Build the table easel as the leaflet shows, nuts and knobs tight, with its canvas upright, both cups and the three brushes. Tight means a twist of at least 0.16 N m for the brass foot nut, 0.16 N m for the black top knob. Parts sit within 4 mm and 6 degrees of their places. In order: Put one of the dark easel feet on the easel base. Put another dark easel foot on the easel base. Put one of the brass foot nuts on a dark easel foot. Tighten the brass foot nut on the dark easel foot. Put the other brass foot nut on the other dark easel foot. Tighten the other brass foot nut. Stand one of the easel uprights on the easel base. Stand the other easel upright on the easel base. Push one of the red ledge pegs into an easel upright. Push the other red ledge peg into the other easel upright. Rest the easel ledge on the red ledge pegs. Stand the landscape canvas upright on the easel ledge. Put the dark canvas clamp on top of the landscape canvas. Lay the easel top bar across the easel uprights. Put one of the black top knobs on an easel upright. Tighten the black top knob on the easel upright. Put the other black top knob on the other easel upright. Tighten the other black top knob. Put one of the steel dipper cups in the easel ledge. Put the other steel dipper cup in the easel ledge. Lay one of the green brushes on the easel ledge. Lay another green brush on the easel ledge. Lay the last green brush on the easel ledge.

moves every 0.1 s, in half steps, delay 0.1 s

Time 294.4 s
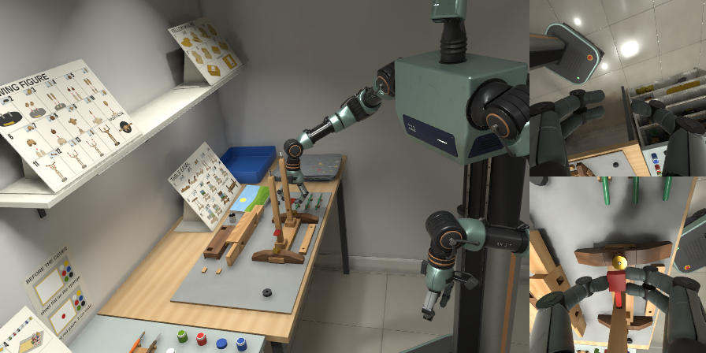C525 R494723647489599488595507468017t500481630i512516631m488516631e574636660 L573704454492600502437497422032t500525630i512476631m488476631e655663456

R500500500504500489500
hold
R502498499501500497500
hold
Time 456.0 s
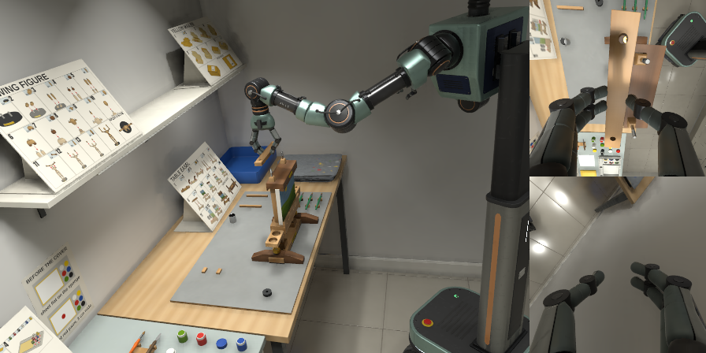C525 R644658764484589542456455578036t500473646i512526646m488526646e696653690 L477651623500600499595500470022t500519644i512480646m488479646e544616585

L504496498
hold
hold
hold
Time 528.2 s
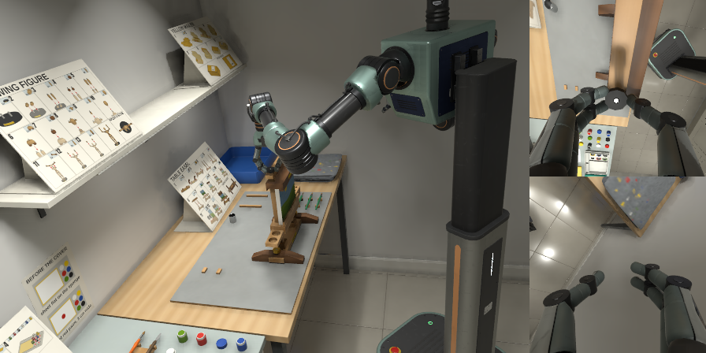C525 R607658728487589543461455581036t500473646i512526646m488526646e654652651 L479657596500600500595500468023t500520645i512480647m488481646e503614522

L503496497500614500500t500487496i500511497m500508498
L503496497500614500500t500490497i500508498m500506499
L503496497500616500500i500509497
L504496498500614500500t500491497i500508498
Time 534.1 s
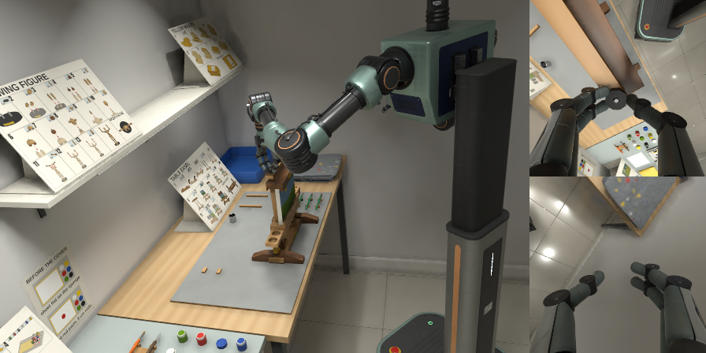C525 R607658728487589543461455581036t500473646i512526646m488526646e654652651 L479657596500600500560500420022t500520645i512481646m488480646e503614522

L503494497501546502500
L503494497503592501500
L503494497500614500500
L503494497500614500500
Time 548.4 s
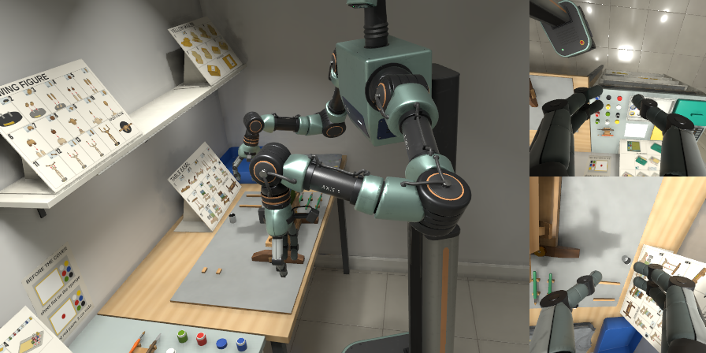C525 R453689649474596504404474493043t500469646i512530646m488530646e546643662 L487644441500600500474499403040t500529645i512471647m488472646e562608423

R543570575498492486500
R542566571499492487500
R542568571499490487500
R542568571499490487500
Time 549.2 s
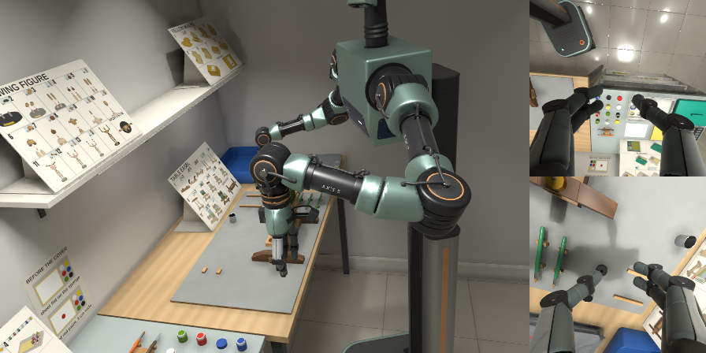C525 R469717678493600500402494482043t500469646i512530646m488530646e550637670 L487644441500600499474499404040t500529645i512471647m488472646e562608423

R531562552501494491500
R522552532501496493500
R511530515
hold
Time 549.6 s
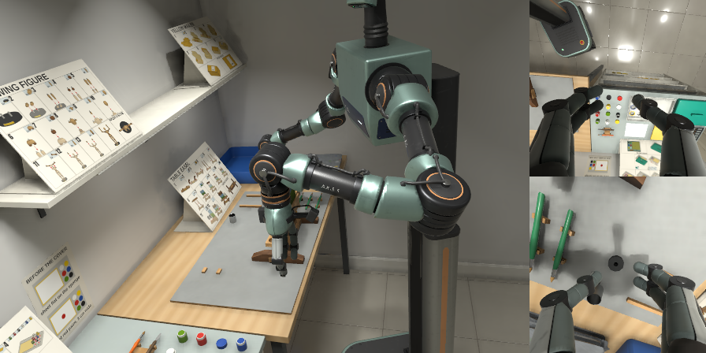C525 R475729688500600499403500478043t500469646i512530646m488530646e546639668 L487644441500600499474499404040t500529645i512471647m488472646e562608423

R503498501
hold
hold
hold
hold
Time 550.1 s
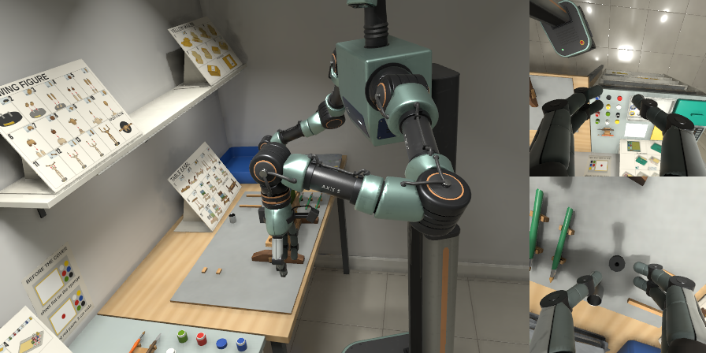C525 R475729688500600500403500478043t500469646i512530646m488530646e545639667 L487644441500600499474499404040t500529645i512471647m488472646e562608423

hold
hold
R499498498
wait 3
R505498502
R509498505
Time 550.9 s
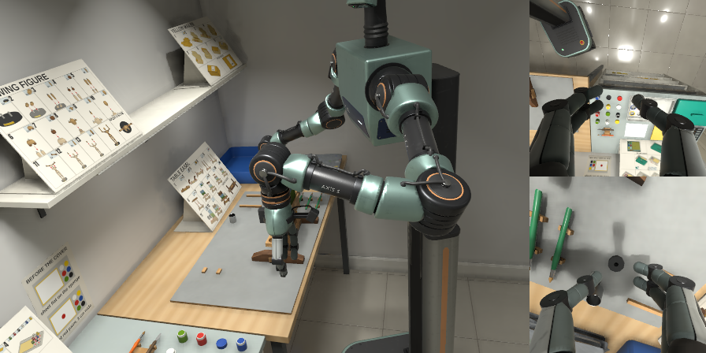C525 R475729688500600500403500478043t500469646i512530646m488530646e545639667 L487644441500600499474499404040t500529645i512471647m488472646e562608423

hold
hold
hold
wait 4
R503514501
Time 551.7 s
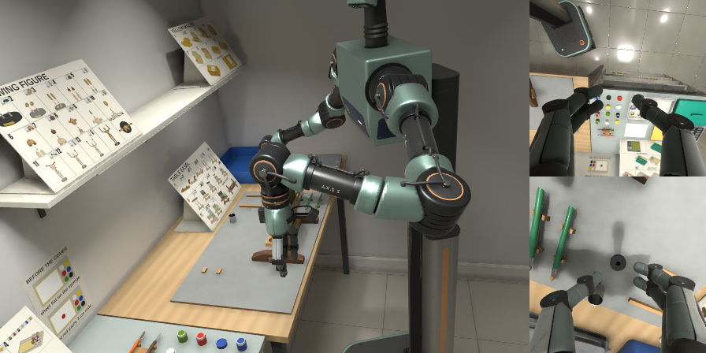C525 R476729689500600500403500478043t500469646i512530646m488530646e545639667 L487644441500600499474499404040t500529645i512471647m488472646e562608423

R503530501
R503538501
R502538499
R503534501
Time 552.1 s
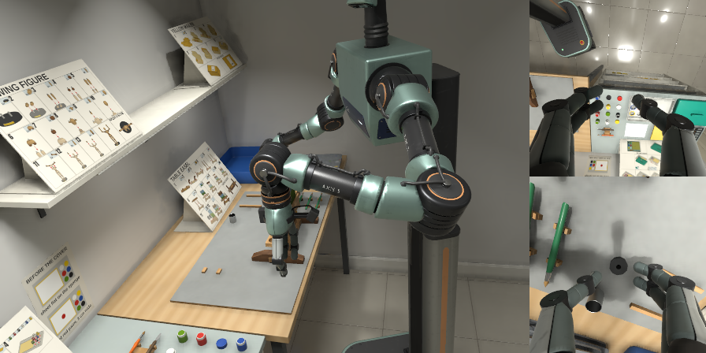C525 R476735689500600500402500478043t500469646i512530646m488530646e543641664 L487644441500600499474499404040t500529645i512471647m488472646e562608423

R502528499
hold
R502504499
hold
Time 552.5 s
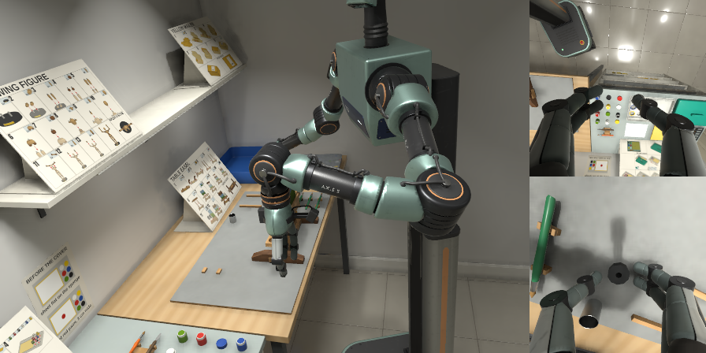C525 R476741689500600500403500478043t500469646i512530646m488530646e539642661 L487644441500600499474499404040t500529645i512471647m488472646e562608423

hold
hold
R503502501
R503504501501502502500
R502504499
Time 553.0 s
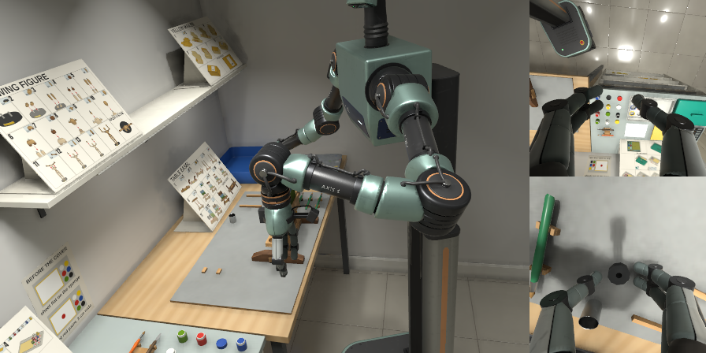C525 R476742689500600500402500478043t500469646i512530646m488530646e539642661 L487644441500600499474499404040t500529645i512471647m488472646e562608423

R502504499
R501506502
R502498499
R503498501
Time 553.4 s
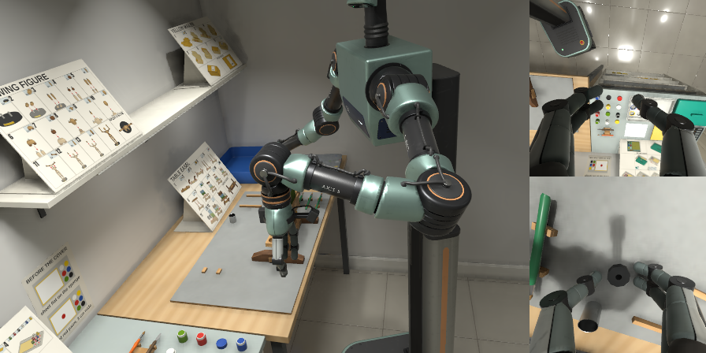C525 R476742689499600501402500479044t500469646i512530646m488530646e538643660 L487644441499600499474499404040t500529645i512471647m488472646e562608423

hold
hold
hold
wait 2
R500498500
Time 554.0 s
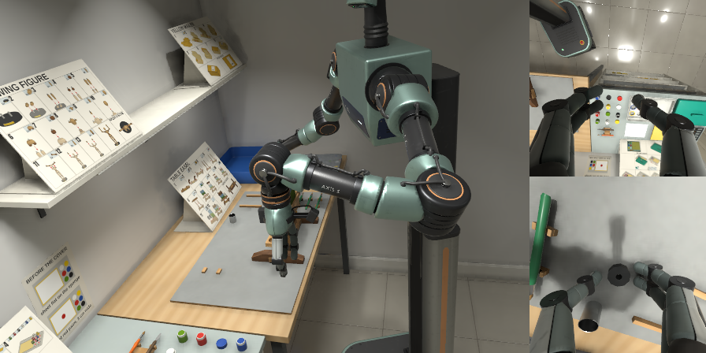C525 R476742689499600500402499479043t500469646i512530646m488530646e538643660 L487644441500600499474499404040t500529645i512471647m488472646e562608423

R500498500499498498500t500504500i500496500m500496500
Rt500512500i500488500m500489500
Rt500512500m500489500
Rt500502499i500499500m500499500
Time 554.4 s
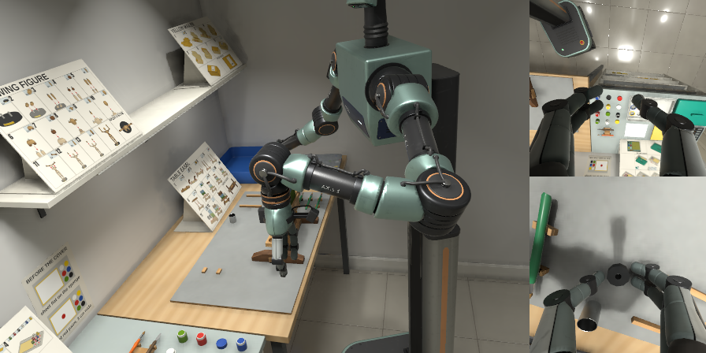C525 R476742689500600500402500478027t500478646i512521647m488522646e537642660 L487644441500600499474499404040t500529645i512471647m488472646e562608423

Rt500509497i500493498m500493498
Rt500516494i500488496m500489497
Rt500522491i500483494m500483494
Rt500518493i500485495m500486496
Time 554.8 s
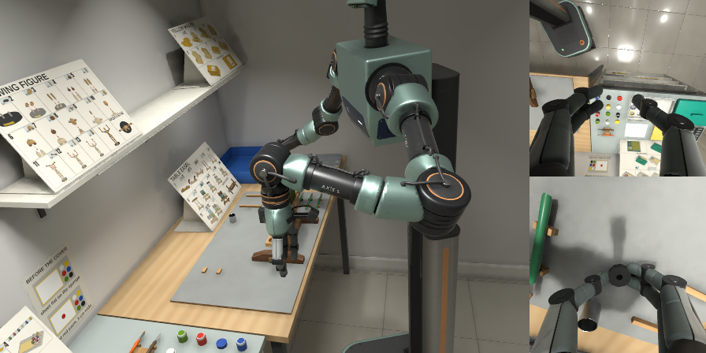C525 R476742689500600500403500478021t500481645i512520646m488520646e537643660 L487644441500600499474499404040t500529645i512471647m488472646e562608423

Rt500513495i500488496m500489497
Rt500512496i500489497m500490497
hold
R503494501t500511496i500490497m500491497
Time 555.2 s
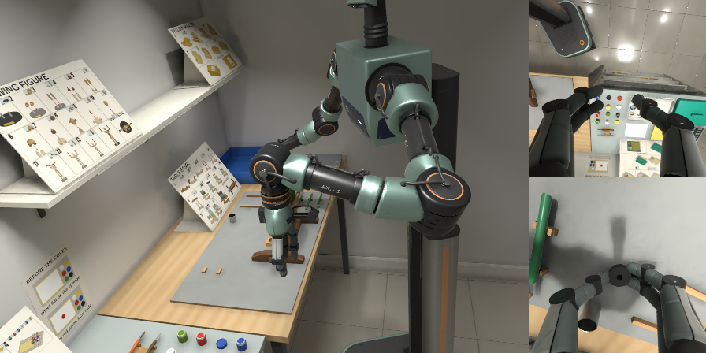C525 R476742689500600500403500478022t500481645i512520646m488520646e537643660 L487644441500600499474499404040t500529645i512471647m488472646e562608423

R503476501
R503456501501502502500
R504442498
R504442500
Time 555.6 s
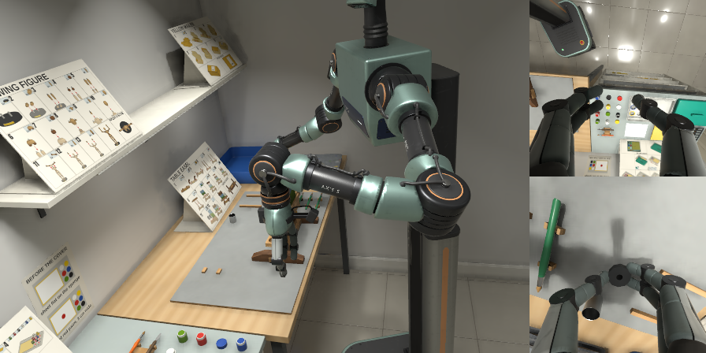C525 R476736689499600501402500478022t500481645i512520646m488520646e541642663 L487644441500600499474499404040t500529645i512471647m488472646e562608423

R502462499
Rt500511496i500491497m500492497
hold
hold
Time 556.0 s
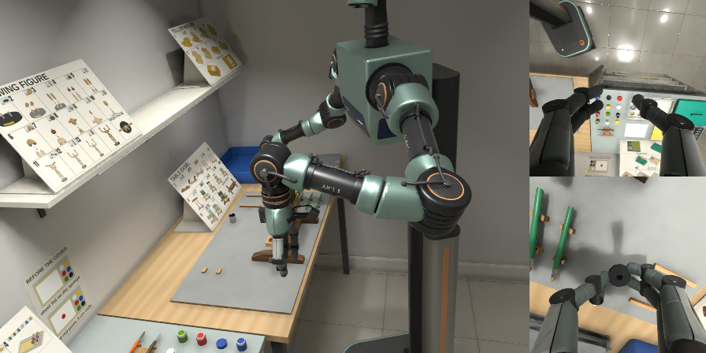C525 R476730689499600501402500479022t500481645i512520646m488520646e546639667 L487644441500600499474499404040t500529645i512471647m488472646e562608423

Rm500492498 B500501499
B501510492
B502524481
B503536472
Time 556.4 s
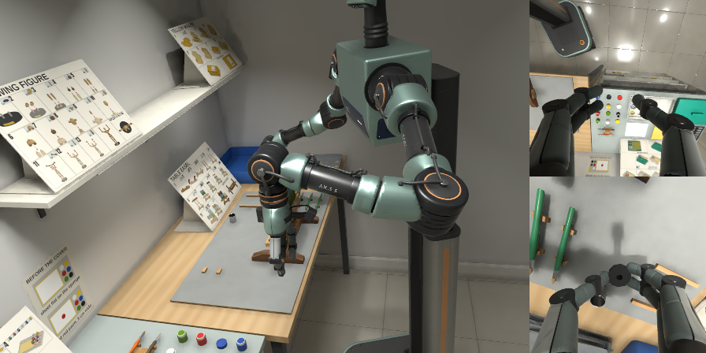C525 R478730689500600500402500480022t500481645i512520646m488520646e547639666 L485644441499600499472499404040t500529645i512471647m488472646e561608421

B503539471
B502529478
B501514489
hold
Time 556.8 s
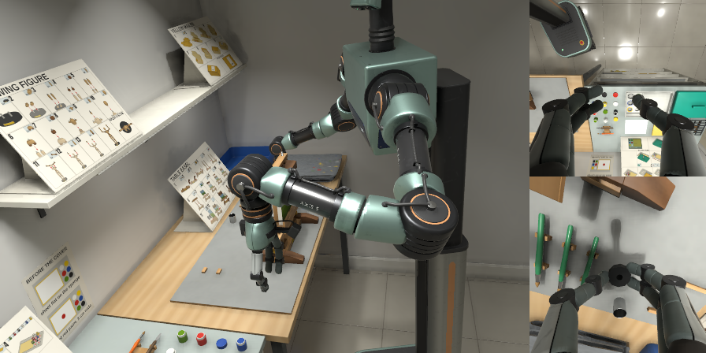C525 R487729679500600501401500487022t500481645i512520646m488520646e555639654 L477645431500600500465500406040t500529645i512471647m488472646e550608409

hold
hold
hold
hold
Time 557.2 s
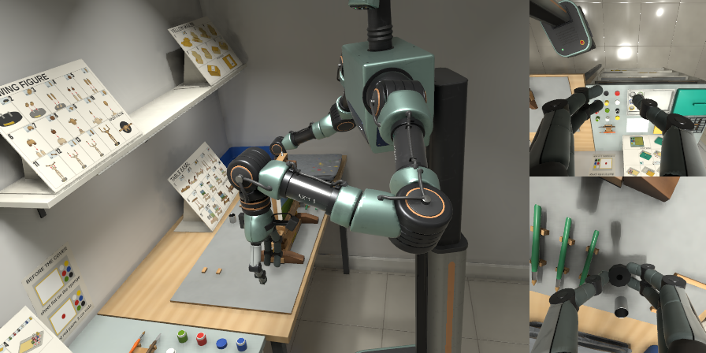C525 R487731683500600500401500487022t500481645i512520646m488520646e555639654 L477643436499600499465499406040t500529645i512471647m488472646e549608409

hold
hold
R503500503
hold
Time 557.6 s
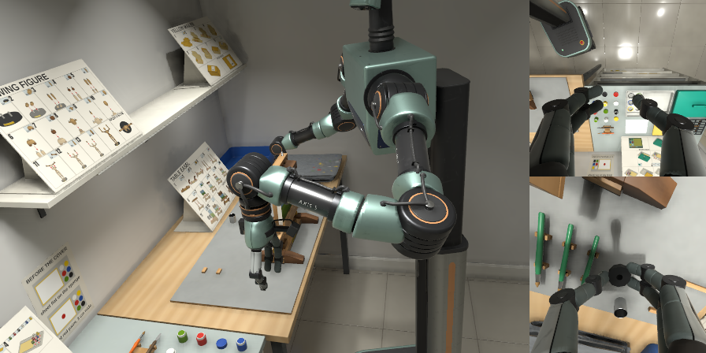C525 R487729681500600501401500487022t500481645i512520646m488520646e555639654 L477645433500600500465500406040t500529645i512471647m488472646e550608409

hold
R492484497499498503500
R478458485497496503500
R466434477498494505500
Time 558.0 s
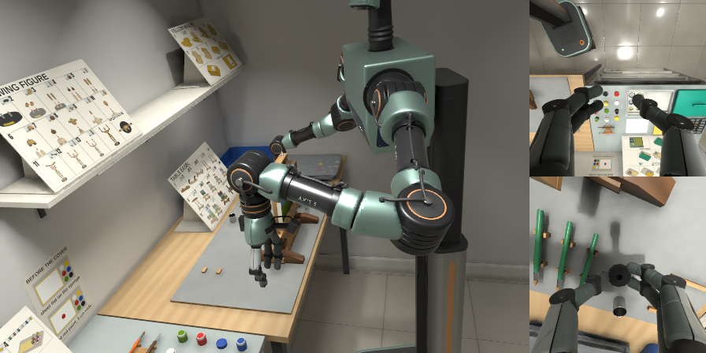C525 R485726681498600500401498486022t500481645i512520646m488520646e556638655 L477644434500600499465499406040t500529645i512471647m488472646e550608409

R458422474497492508500
R456416473495490509500
R457412471494490507500t500510496
R463410466494488507500t500512496i500490497m500490497
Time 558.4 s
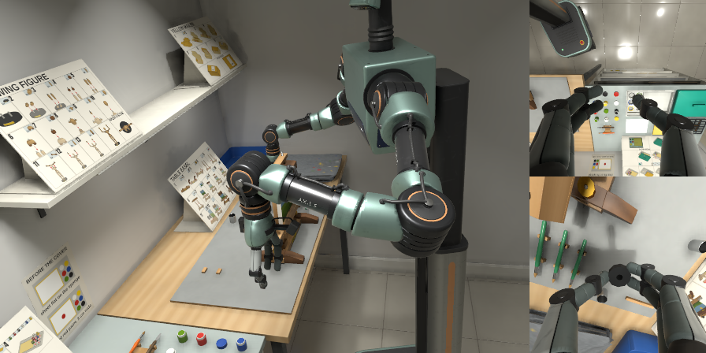C525 R477712675494600497402493480022t500481645i512520646m488520646e556635659 L477644434500600500465499406040t500529645i512471647m488472646e550608409

R468408461496486506500t500514495i500489497m500489497
R479412457497484503500t500512496i500490497m500490497
R484410453497484503500t500510496i500491497m500492497
R491410449497484503500t500511496i500490497m500491497
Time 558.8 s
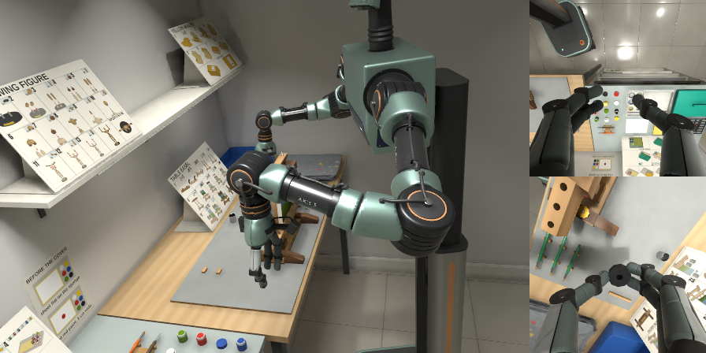C525 R471693667490599494405489471022t500481645i512520646m488519646e556629663 L477644434500600499465499406040t500529645i512471647m488472646e550608409

R499410448498482501500t500513495i500489496m500490496
R510416448499480498500t500515494i500488496m500489496
R517414445501478497500
R527418442503476497500
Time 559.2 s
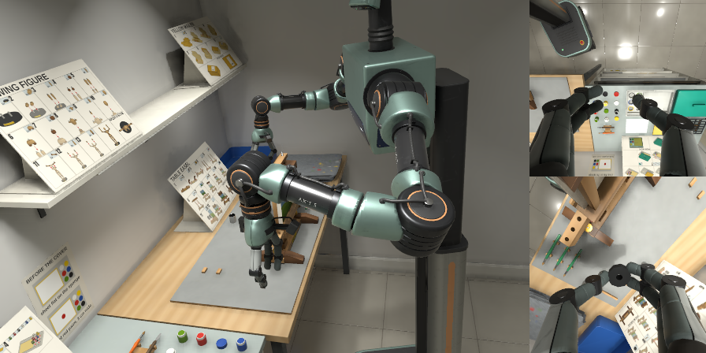C525 R471672654491599493411489456021t500481645i512520646m488519646e555621670 L477644434500600499465499406040t500529645i512471647m488472646e550608409

R536422443505476496500
R545428443506476493500
R555430446508474492500
R554444453508476492500
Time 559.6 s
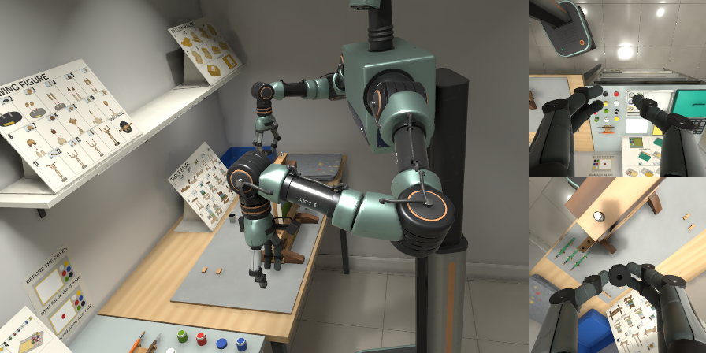C525 R478659643495600496419494442021t500481645i512520646m488519646e555615673 L477644434500600499465499406040t500529645i512471647m488472646e550608409

R547462462506480493500
R531480476502488495500
R516490491t500512495i500490497m500491497
Rt500510497i500492498m500493498
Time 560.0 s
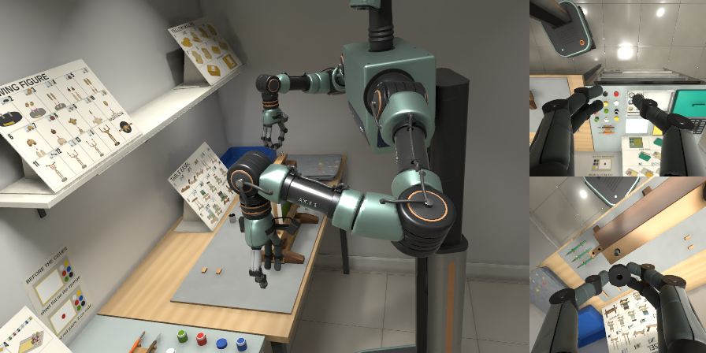C525 R486651636499600500426499432021t500481645i512520646m488519646e555610675 L477644434500600499465499406040t500529645i512471647m488472646e550608409

hold
R503500501m500492498
hold
hold
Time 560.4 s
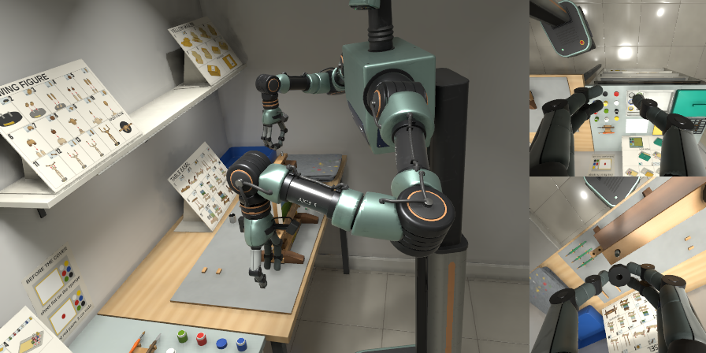C525 R486652637500600499426499433022t500481645i512520646m488520646e554610675 L477644434500600499465499406040t500529645i512471647m488472646e550608409

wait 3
R504498500t500509497i500492498m500493498
hold
hold
R506500499i500493498
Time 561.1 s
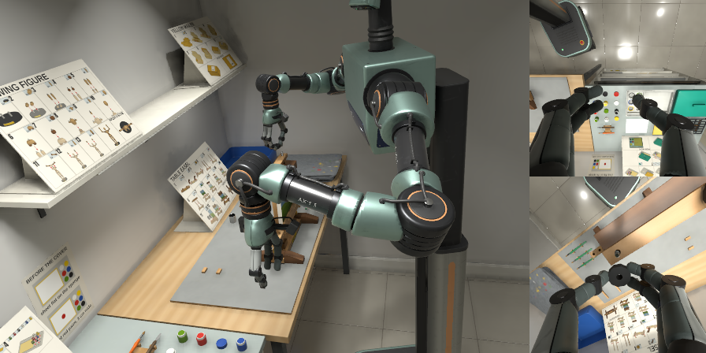C525 R487652637500600499426499433022t500481645i512520647m488520646e555610675 L477644434500600499465499406040t500529645i512471647m488472646e550608409

R512500493
R520502485502500499500
R523502482
R523502482
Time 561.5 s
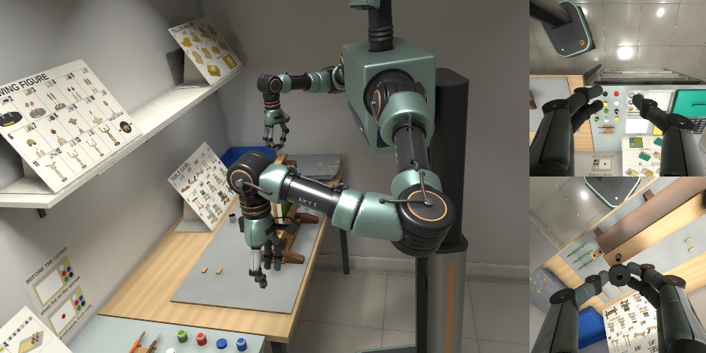C525 R488652635500600500426500433022t500481645i512520647m488520646e555609675 L477644434500600499465499406040t500529645i512471647m488472646e550608409

R517500488
hold
hold
hold
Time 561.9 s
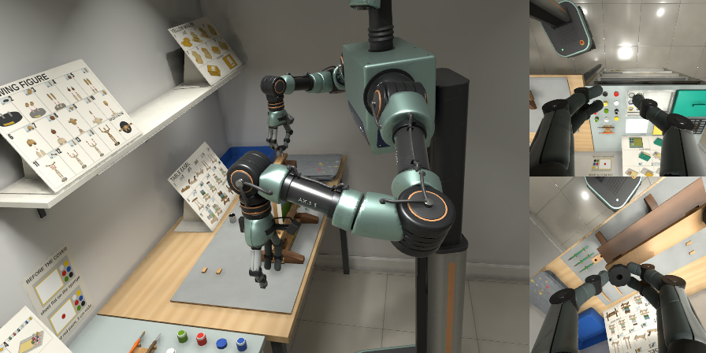C525 R491652632500600500426500433022t500481645i512520647m488520646e556609676 L477644434500600499465499406040t500529645i512471647m488472646e550608409

hold
hold
hold
R503500501
R503504501
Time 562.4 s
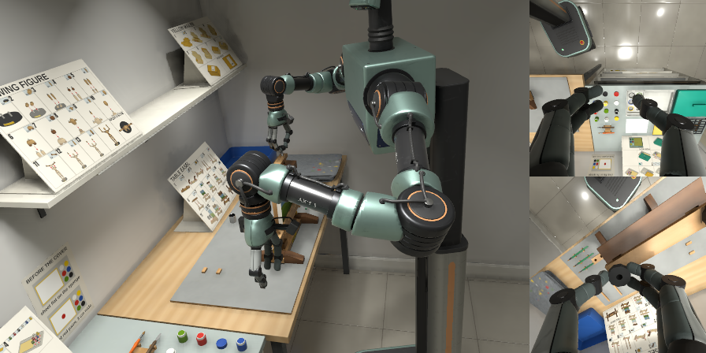C525 R491652632500600500426500433022t500481645i512520647m488520646e556609676 L477644434500600500465499406040t500529645i512471647m488472646e550608409

R503510501
R503510501501500502500
R503510501
R503510501
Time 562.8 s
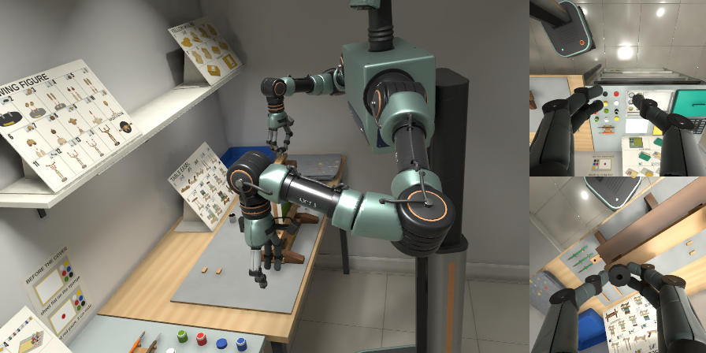C525 R491654632500600501426500433022t500481645i512520647m488520646e557611675 L477644434500600499465499406040t500529645i512471647m488472646e550608409

R501512502
R501510502
R503508501
R503498501
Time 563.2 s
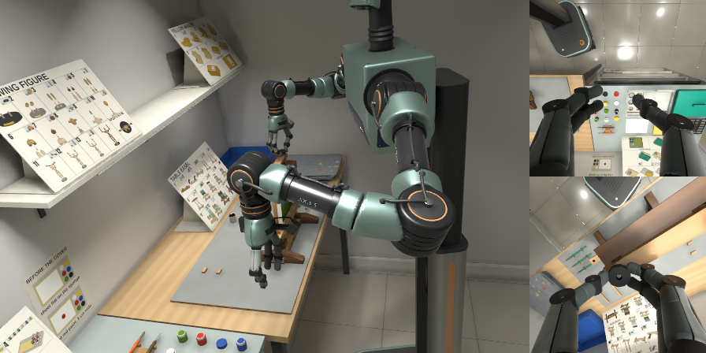C525 R491657632499600501426500433022t500481645i512520646m488519646e557614674 L477644434499600500465499406040t500529645i512471647m488472646e550608409

Rt500510496i500492498
hold
hold
hold
